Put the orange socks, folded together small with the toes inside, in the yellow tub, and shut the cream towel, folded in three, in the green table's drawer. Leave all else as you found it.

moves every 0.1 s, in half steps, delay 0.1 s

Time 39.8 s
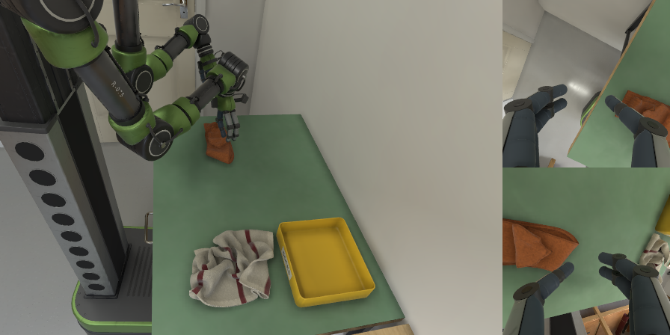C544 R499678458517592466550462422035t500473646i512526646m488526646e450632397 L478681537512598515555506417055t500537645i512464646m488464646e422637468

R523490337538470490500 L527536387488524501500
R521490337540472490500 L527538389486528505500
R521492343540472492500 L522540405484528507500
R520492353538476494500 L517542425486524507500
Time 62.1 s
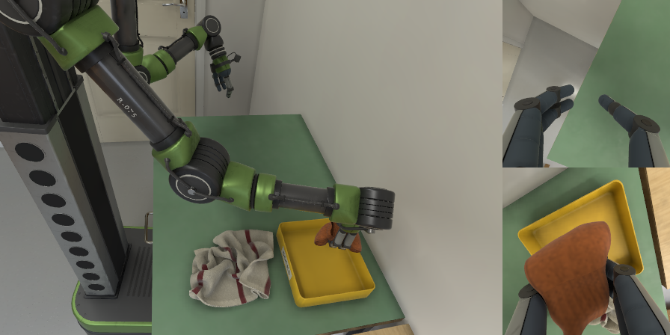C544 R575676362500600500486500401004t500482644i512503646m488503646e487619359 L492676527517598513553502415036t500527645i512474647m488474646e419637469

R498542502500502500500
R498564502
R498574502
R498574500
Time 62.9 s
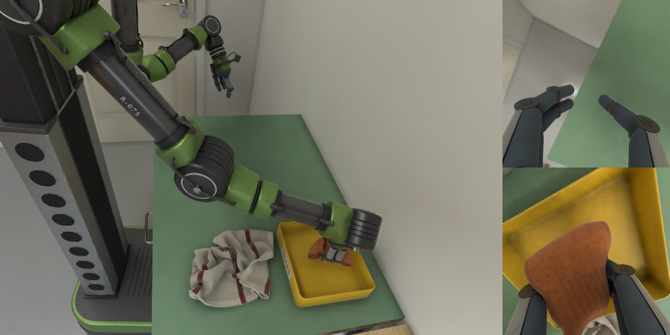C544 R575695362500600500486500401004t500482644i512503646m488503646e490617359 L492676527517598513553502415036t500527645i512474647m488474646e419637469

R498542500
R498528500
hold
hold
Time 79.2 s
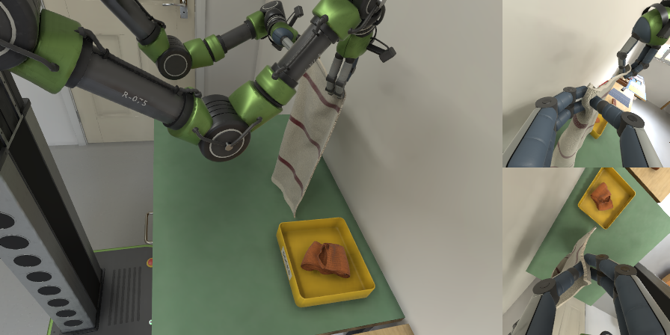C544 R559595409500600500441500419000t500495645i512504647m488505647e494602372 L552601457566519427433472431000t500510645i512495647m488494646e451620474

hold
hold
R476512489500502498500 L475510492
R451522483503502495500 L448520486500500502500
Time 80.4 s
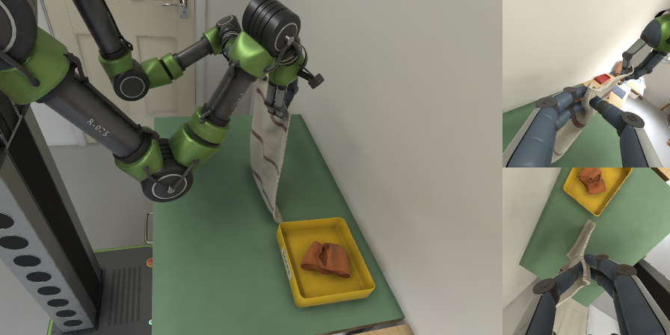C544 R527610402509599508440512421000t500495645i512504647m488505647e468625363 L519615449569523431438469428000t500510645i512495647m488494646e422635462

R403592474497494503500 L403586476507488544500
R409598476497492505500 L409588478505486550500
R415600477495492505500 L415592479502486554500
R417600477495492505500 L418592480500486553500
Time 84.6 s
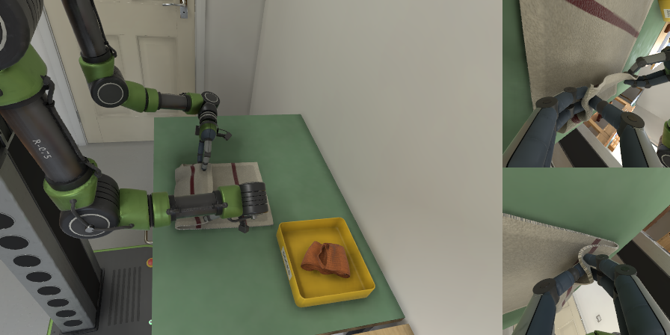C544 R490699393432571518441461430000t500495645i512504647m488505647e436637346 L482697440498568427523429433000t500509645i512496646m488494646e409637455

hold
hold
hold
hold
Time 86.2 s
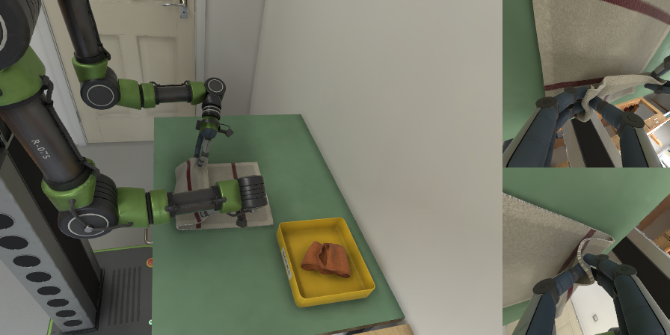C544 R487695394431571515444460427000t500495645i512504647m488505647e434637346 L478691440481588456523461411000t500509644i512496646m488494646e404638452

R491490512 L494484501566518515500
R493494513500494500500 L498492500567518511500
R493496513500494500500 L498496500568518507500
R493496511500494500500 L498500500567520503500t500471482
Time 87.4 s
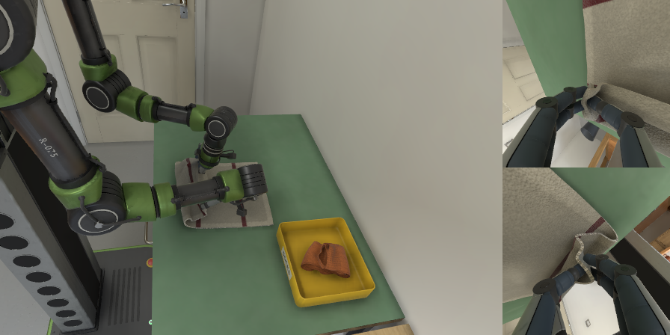C544 R486695401430571509451460423000t500495645i512504647m488505647e438637348 L479693443474577558498560420000t500508644i512495647m488494646e411637448

hold
hold
hold
hold
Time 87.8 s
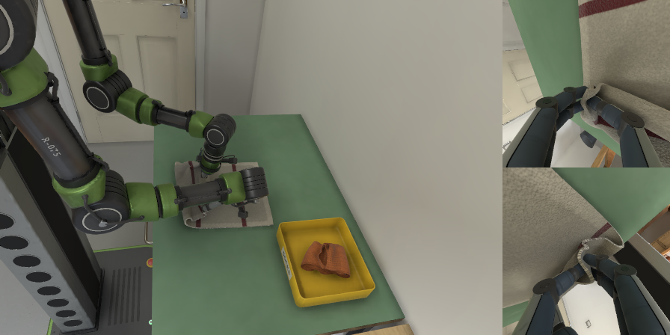C544 R487698401430571509451460423000t500495645i512504647m488505647e439637349 L481697443477576561499563422000t500508644i512495647m488494646e411637448

L496500507t500472483
L496498507t500483490i500513492m500512493
L496496509t500504499i500492498m500493499
R499500496 L496496509t500520502i500478500m500479501
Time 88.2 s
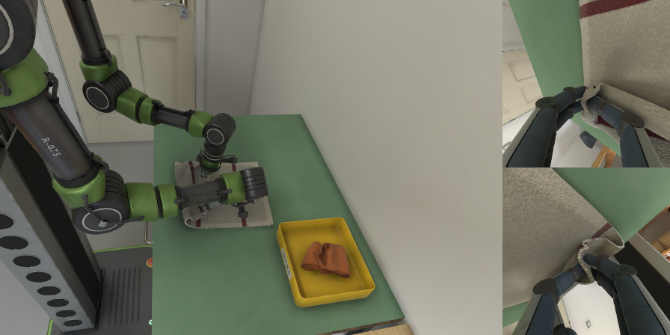C544 R487698401430571509450461423000t500495645i512504647m488505647e439637349 L481697443477576561499562422000t500508643i512494647m488493646e411637448

R500498490500502500500 L496494509t500524503i500476500m500477501
R503498484500506502500 L496494507t500523502i500479500m500481500
R505496477500508502500 L500490502t500509501i500491500m500492500
R507496471500510500500 L501488496t500501500i500498500
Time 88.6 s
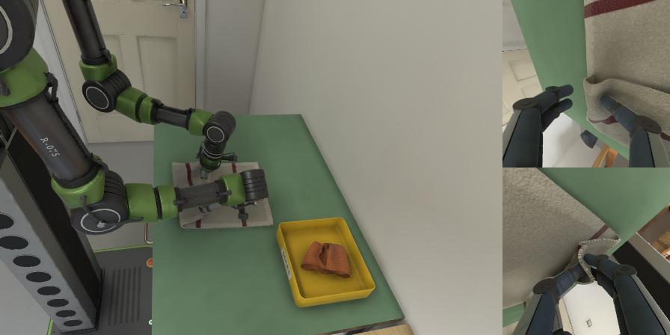C544 R487698399430571510449460424000t500495645i512504647m488505647e439637348 L481696445477576561499563422044t500532646i512471646m488471646e411637448

R509498467500512500500 L505482489m500501500
R509502469500512500500 L504476480
R508506471500512500500 L505470479
R508510473498510500500 L505466479
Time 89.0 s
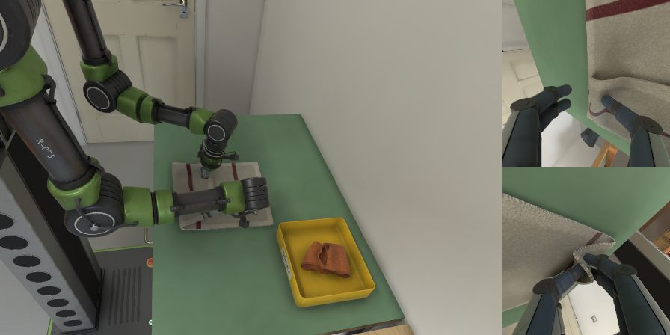C544 R489698394430570514444460427000t500495645i512504647m488505647e437637347 L482693443477576561499563422043t500531646i512471646m488471646e412637448

R509510477498508500500 L506456483498500498500
R508510481 L505446487497500495500
R505506487500504500500 L510436494493504486500
L518436502490512479500
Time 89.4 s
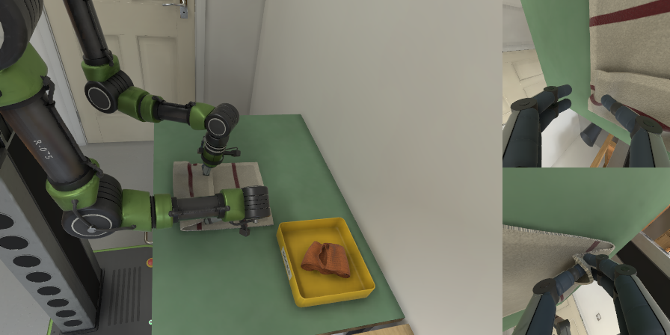C544 R491699391431570517441460430000t500495645i512504647m488505647e437637346 L483685440478577560500562421043t500531646i512471646m488471646e413637447

L536452514486528480500
L556472527485544484500
L579492540482562488500
L598504548478574487500
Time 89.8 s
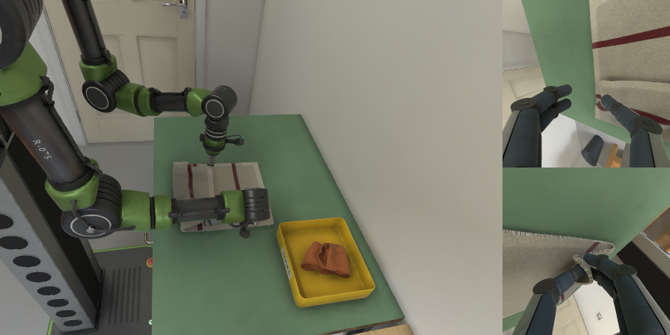C544 R491700390431570518441460430000t500495645i512504647m488505647e437637346 L490678442497583556492555417043t500531646i512471646m488471646e411637448

L607512554472580486500
L610514557469582485500
L608514559464580486500
L604512556466576488500
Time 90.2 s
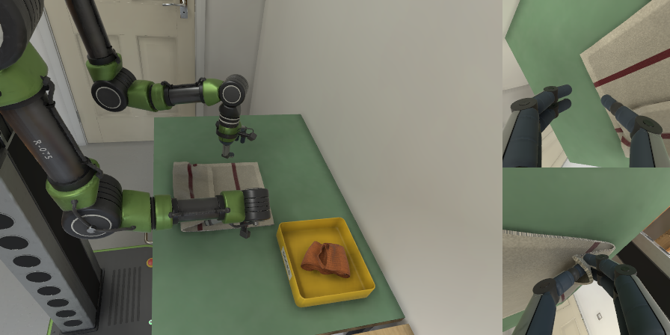C544 R491700390431570518441460430000t500495645i512504647m488505647e437637346 L509680451524590537459544420043t500531646i512471646m488471646e416637450

L590510549469564491500
L573508539475552494500
R498500500 L544504524484532497500
hold
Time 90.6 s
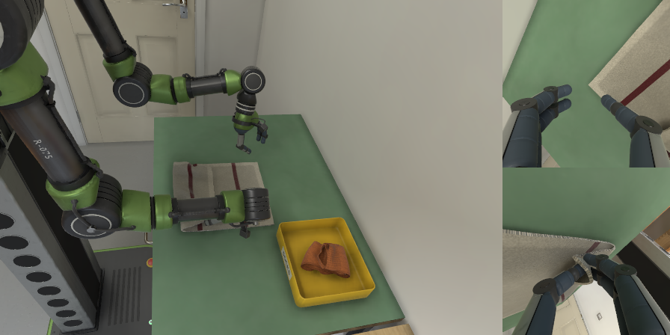C544 R491700390431570518441460430000t500495645i512504647m488505647e437637346 L524683458537593509433533433043t500531646i512471646m488471646e428634454

L504498501
hold
hold
hold
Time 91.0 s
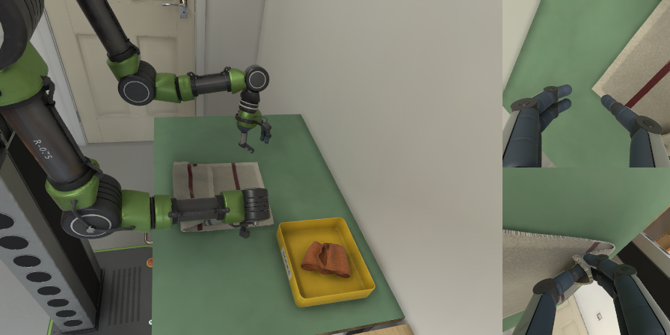C544 R491700390431570518441460430000t500495645i512504647m488505647e436637346 L526682458538592506431532435043t500531646i512471646m488471646e431633455

R508498502
R518498504
R526498504
R528498504
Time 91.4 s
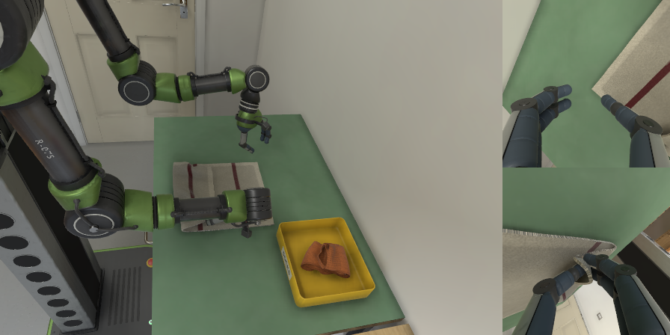C544 R493700390431570518441460430000t500495645i512504647m488505647e438637346 L526683458538592506431532435043t500531646i512471646m488471646e431633455

R528498504
R522498503
R514498501
R506498501
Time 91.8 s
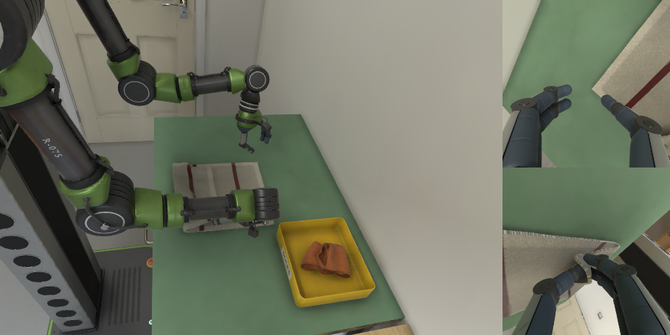C544 R497700391431570518441460430000t500495645i512504647m488505647e442636348 L526683458538592506431532435043t500531646i512471646m488471646e431633455

hold
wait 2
R497496497t500530480i500475486m500474485
R497494495t500519488i500486492m500485491
R495492493t500495498i500508499m500507498
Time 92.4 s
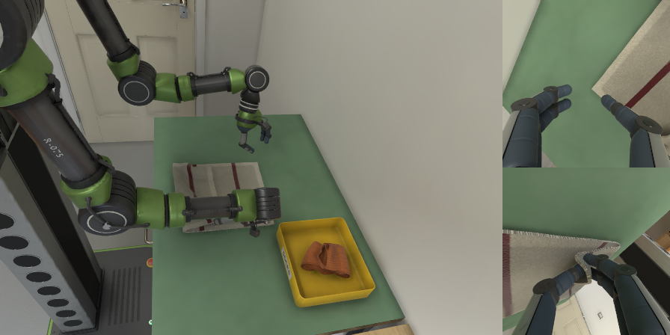C544 R498699391431570518441460430000t500495645i512504647m488505647e443636348 L526683458538592506431532435043t500531646i512471646m488471646e431633455

R496492491t500479500i500517500m500516499
R497492493t500476501i500525500m500524500
R501490494t500476501i500523500m500522500
R510484494t500489500i500513500m500513500
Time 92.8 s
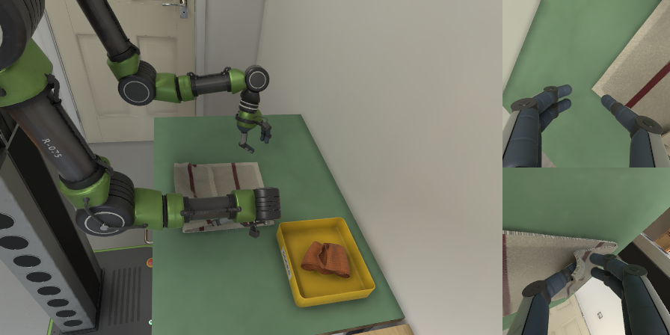C544 R497698390431570518441460430020t500480645i512517646m488517646e442636347 L526683458538592506431532435043t500531646i512471646m488471646e431633455

R520474492t500496500i500504500m500504500
R528466492
R533458491 L497502497
R530448492t500501500 L490522488499502504500
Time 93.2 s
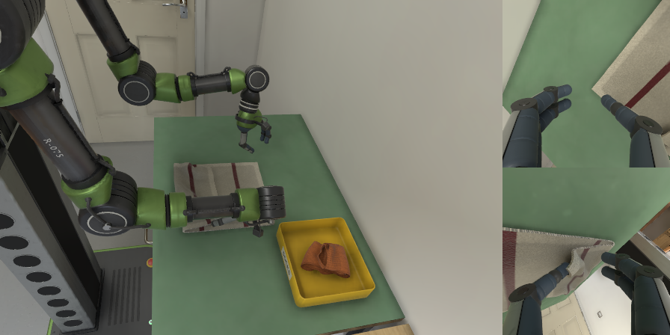C544 R500695389431570518441460430043t500469645i512530646m488529646e444636348 L526683458538592506431532435043t500531646i512471646m488471646e431633455

R528438494500496498500 L485544474498502510500
R526442502498474491500 L482564469497504516500
R530454511496450483500 L484572470495506521500
R533476520493428476500 L488574479496510528500
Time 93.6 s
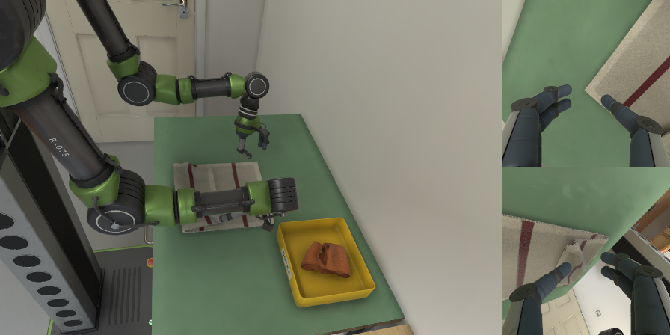C544 R505686388432572515443461428042t500470645i512529646m488529646e449635348 L524689455534594505429529436043t500531646i512471646m488471646e432633454

R534494524496416472500 L495570487496514536500
R534506524499410469500 L499560494497516540500
R532510523501406467500 L501546496498516538500
R530512523505406466500 L498526498498512526500
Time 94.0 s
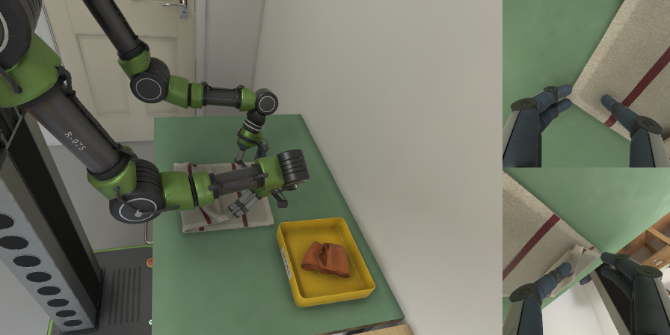C544 R511684390444581485473465410042t500470645i512529646m488529646e457632354 L523701452516599501421513440043t500531646i512471646m488471646e443629455

R530510523509406467500 L496510499
R528512521515406469500
R531512519519406469500
R531514519523406472500 L496504501502500500500
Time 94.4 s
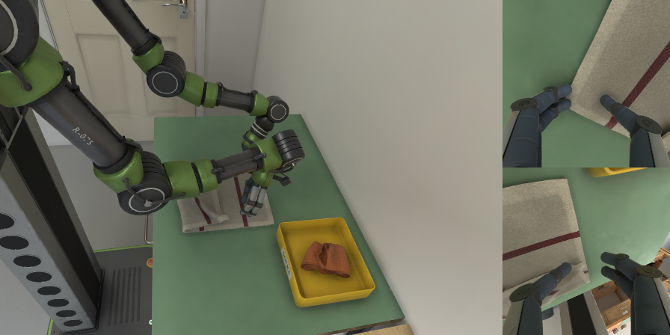C544 R518686393474590466518470407042t500470645i512529646m488529646e457631358 L523704452504600500417503445041t500529645i512471646m488471646e452623455

R533512518524406475500
R533514518528408477500
R533514516529410482500 Lt500502501
R530514515531416482500 Lm500500501
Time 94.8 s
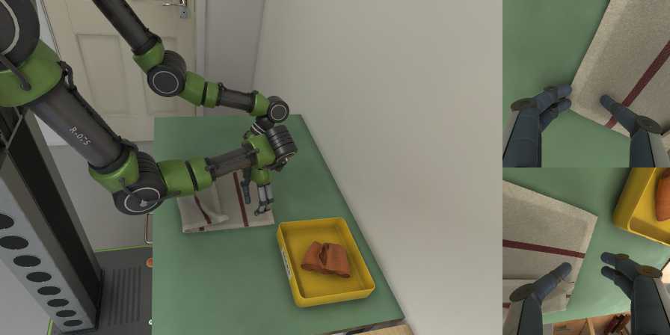C544 R524689397506596473561475425042t500470645i512529646m488529646e454632358 L522704452503600500417503445041t500529645i512471646m488471646e453623455

R528514512530426486500
R525526510528432492500 Lt500503501
R525542510522438501500
R519556506511448513500 L496504501
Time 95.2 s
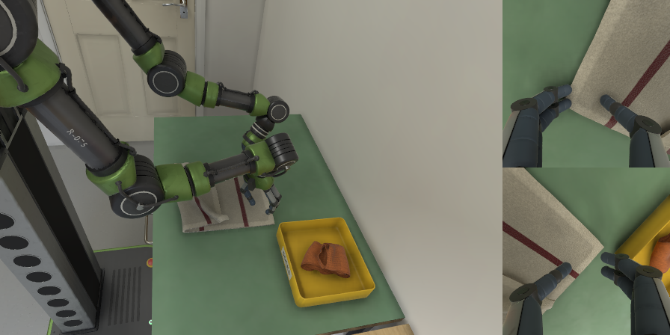C544 R529692399522598496587479455042t500470645i512529646m488529646e454632357 L523704452503600500417503445041t500529645i512471646m488471647e453623455

R513560507499460524500
R509552504491470533500
R505538503486478534500 Lt500503501
R500520502
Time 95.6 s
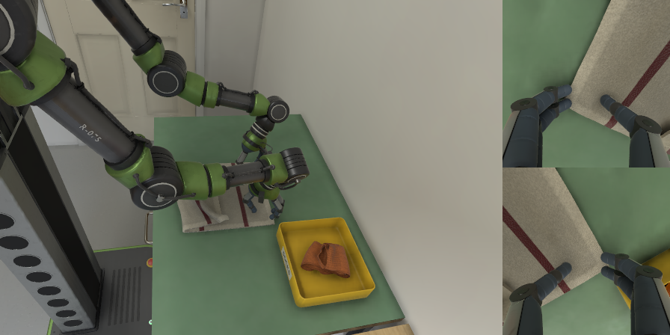C544 R532702401510599504597491479042t500470645i512529646m488529646e466627361 L523704452503600500417503445041t500529645i512471646m488471647e453623455

R496508499495494513500 Lm500499499
Lt500503500
Rt500500501
hold
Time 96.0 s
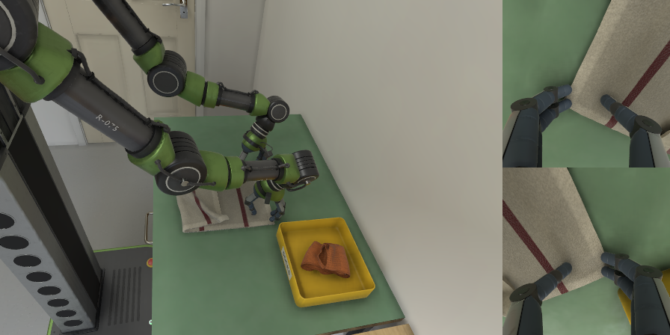C544 R532704401500600500599500485042t500470645i512529646m488529646e475621365 L523704452503600500417503445042t500530646i512471646m488471646e452623455

Rt500499501i500499501
Rt500505500i500496500m500496500 Lt500497500i500505500m500504500
R492504498 L494504499t500496500
R490504500t500506500i500495500m500496500 L491504496
R490504500t500505500i500496500m500496500 L491502496t500496500i500504500m500504500
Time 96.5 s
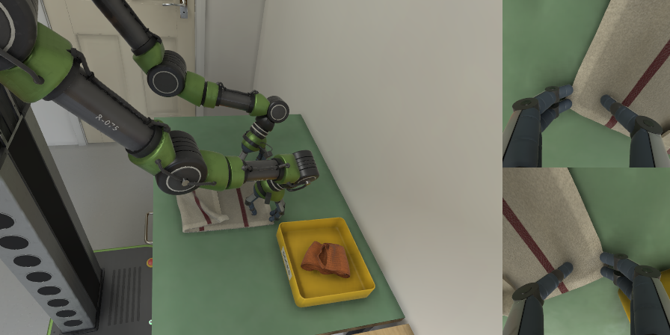C544 R532704401499600500599501485037t500473646i512527646m488527646e475621365 L522704452503600500417503445039t500529645i512474646m488473646e452623455

R490504500t500505500i500496500m500496500 L491502496t500496500i500504500
R490504500t500505500i500496501m500496501 L491502496t500496501i500504501m500504501
R488504499t500505500i500496501m500496501 L491502496i500504501m500504501
R488504499t500505500i500496500m500496500 L491504496t500496500i500505500m500504500
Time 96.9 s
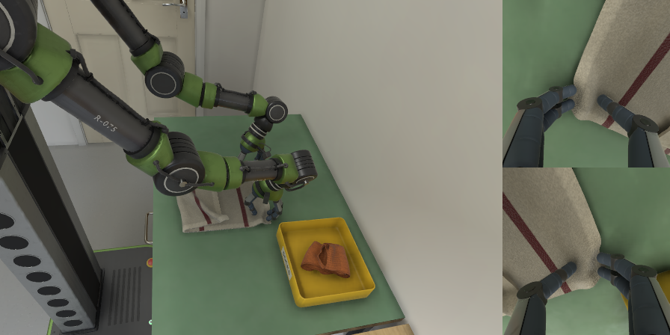C544 R531704401499600500599501485028t500478646i512523646m488523646e474622365 L521704451503600500417503445030t500524645i512478647m488476646e451624455

R488504499t500505500i500495500m500495500 L491504496t500495500i500506499m500505500
R488504499t500505500i500495500m500495500 L491504496i500506499m500505500
R488504499t500505500i500495500m500495500 L491502496t500496501i500506500m500505500
R488504499t500505500i500495500m500495500 L491502496t500496500m500505500
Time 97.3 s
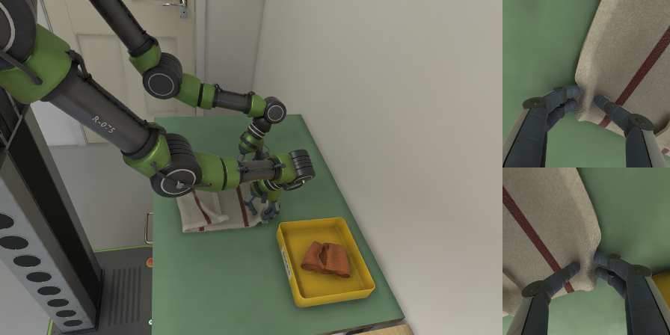C544 R530704401499600500599501485018t500483646i512518647m488518646e472623364 L520704450503600500417503445020t500519645i512484646m488481646e450625454

R488504499t500505500i500495500m500495500 L491504496t500496500i500505500m500505500
R488504499t500505500i500495500m500496500 L491504496t500495500i500505500m500505500
R488504499t500505500i500495500m500496500 L491504496i500505500m500505500
R490504500t500505500i500495500m500496500 L489502495t500496500i500505500m500505500
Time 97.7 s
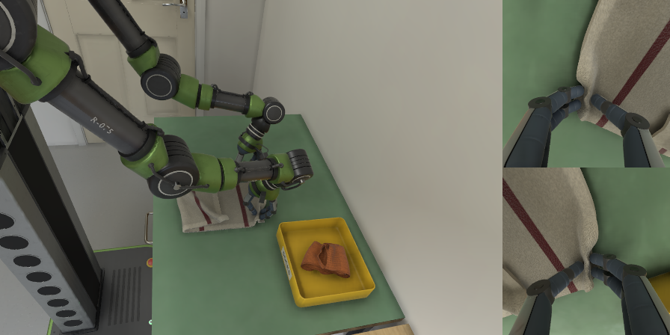C544 R528704401499600500599501485007t500489646i512513646m488513646e471624364 L519704450503600500417503445010t500515645i512489647m488487646e448626454

R490504500t500505500i500495500m500496500 Lt500496500i500506500m500505500
Rt500503500i500494500m500495500 L492504498t500496500i500506499m500505500
R492504498500500498500t500501499i500498499 L494502499500500498500t500496500i500507499m500505500
R492502498501502496500m500494499 L492502498501498496500t500499500i500503499m500506500
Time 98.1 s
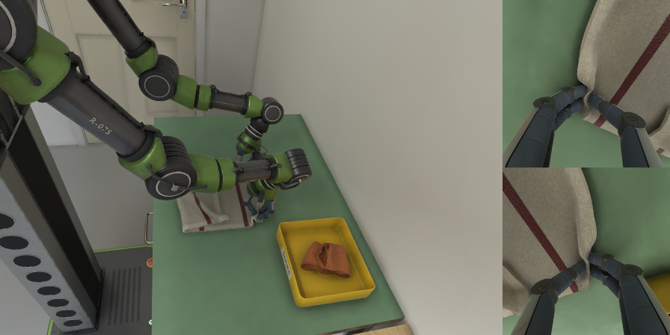C544 R528704402499600500599501485003t500491646i512511648m488512647e470624364 L518704449504600501417503445004t500512646i512492648m488490647e447626454

R490500498502502492500t500501499m500493499 L490498498500498490500t500494498i500507497m500506498
R490496498503504488500m500493499 L488496497501496486500t500481491i500517492m500515493
R484486497504504480500m500496499 L482486498505498479500t500471482i500525486m500523487
R475472494507504471500t500513494i500490496m500490495 L474470496507498469500t500468479i500528484m500525485
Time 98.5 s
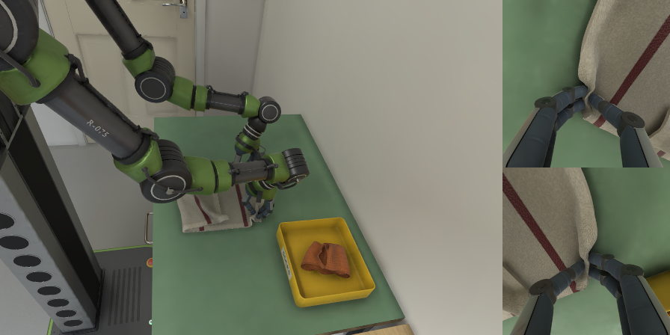C544 R527703402503600501599497484003t500490646i512512647m488509648e466626362 L518704449508600501417507444001t500511646i512493648m488492647e443628453

R463456492509502461500t500525486i500480491m500481490 L462456494511500459500t500469480m500525486
R453446490510500455500t500532479i500474486m500474485 L451446489512502456500
R443440487506494454500 L441442487516508456500t500470481
R438440486501488457500 L435440488517514459500
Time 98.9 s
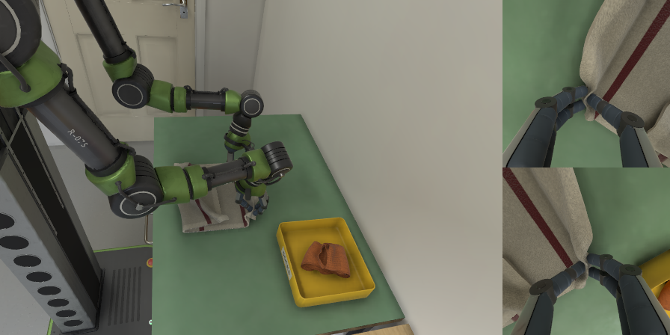C544 R523698401522597505596479482000t500491645i512509646m488509647e450634356 L513698448527596506421526445000t500509645i512494647m488493647e425635452

R432446485496480462500 L427446486520522464500
R428454484491476467500 L421452487523526472500
R422464483486474472500i500477488 L419462486523528480500
R422474483483472476500 L417472486523530489500
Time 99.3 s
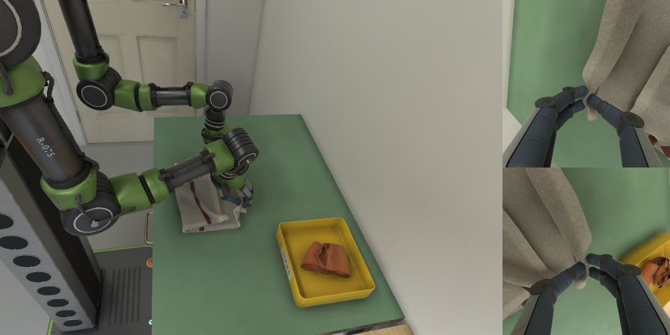C544 R512689398543590507590458491000t500492645i512509646m488509647e432637347 L502689446548587512424548457000t500509645i512494647m488493647e403638451

R420486482485474476500 L418486484521528486500
R422498483490476469500 L418498484519526480500
R420512482498478465500 L417510486515524470500
R422522481503478460500 L417520486512524464500
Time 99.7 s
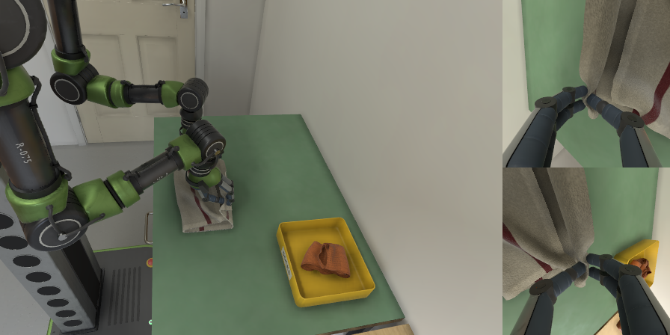C544 R500685396555583507583445509000t500492644i512509646m488509647e419637337 L489685444557581514423559476000t500509645i512493647m488493647e385636454

R422536481507478459500 L417534488509524459500
R426550482509478459500 L421550488507524459500
R434556483510480463500 L428558490504522462500
R446556486511484470500 L443556491503518468500
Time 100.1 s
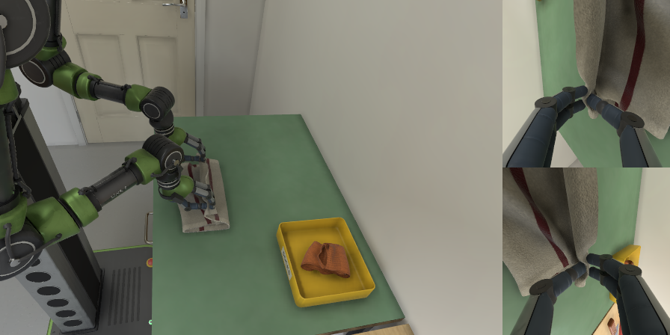C544 R487690393571568517566427516000t500493644i512509646m488509647e407633319 L476690442575566509435575490000t500509644i512493647m488493647e364629462

R463544490509488479500 L461544493501512478500
R481528494 L478526497
L490512498
hold
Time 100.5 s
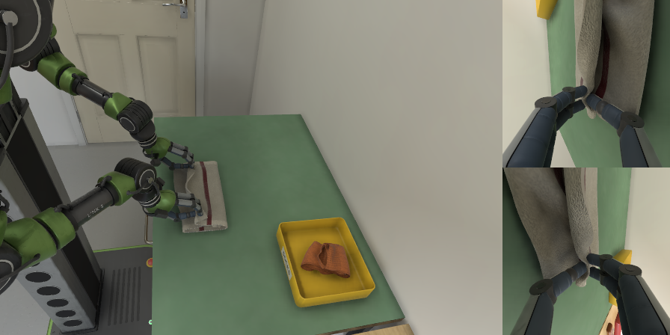C544 R480697392579557525554418517000t500493644i512509646m488509647e406629308 L469697440584554503447584496000t500509644i512493648m488493647e356623470

hold
hold
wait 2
L502500500
L502502500
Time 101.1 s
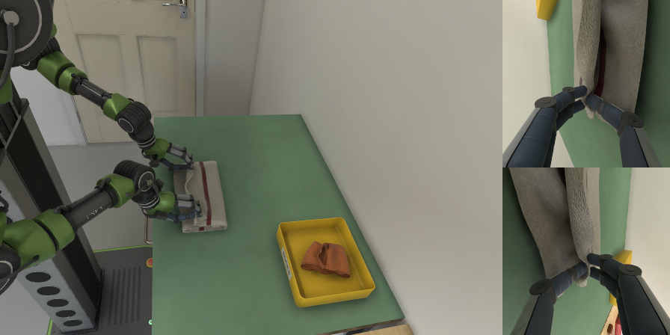C544 R480698392578556526554417517000t500493644i512509646m488509647e406629308 L468698440584553503447585496000t500509644i512493648m488493647e356623470

hold
hold
hold
R496498499t500528482 L498496500t500472482i500527484m500524486
R494494499t500518489i500485492m500483490 L496494501t500481489i500517490m500515491
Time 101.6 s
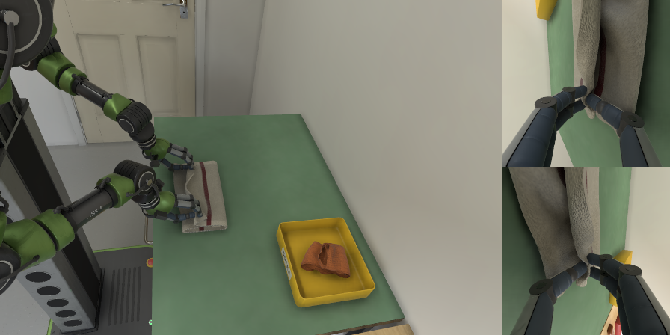C544 R480698392578556526554417517000t500493644i512509646m488509647e406629308 L468698440584553503447585495000t500509644i512493648m488493647e356623470

R493492496t500498498i500502498m500501497 L494492501t500501498i500498497m500497498
R493492496t500483501i500514500m500514499 L492490500t500515501i500484499m500485500
R493492496t500481502i500516501m500516500 L492490500t500518502i500482499m500483500
R492490498t500480502i500516501m500516500 L490490500t500519502i500483500m500483501
